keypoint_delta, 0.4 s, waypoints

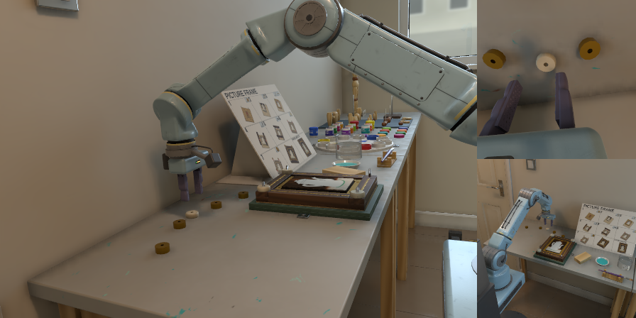R -134 247 845, 0 100 0, -45 0 -89, 46. Base. Camera 304, -1 20 98, 100 7 0

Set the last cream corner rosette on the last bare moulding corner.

R500541502496499492504499507 B500500500
